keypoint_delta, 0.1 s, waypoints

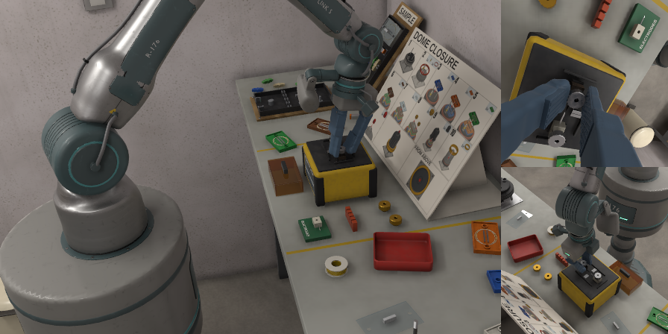R 120 690 1133, -20 98 -6, -94 -21 -26, 19. Camera 806, -6 53 84, 99 10 0

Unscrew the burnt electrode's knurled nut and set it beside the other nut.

R490499511503496474563504457
